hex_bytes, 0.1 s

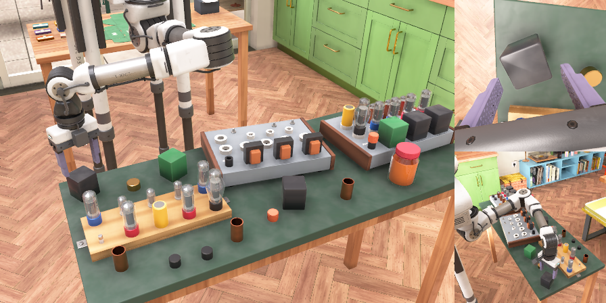R -380 634 928, 0 100 1, 72 0 69, 75. Base. Camera 729, -1 54 84, 100 1 0

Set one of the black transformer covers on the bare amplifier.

80C7F18098018007AA517800800800
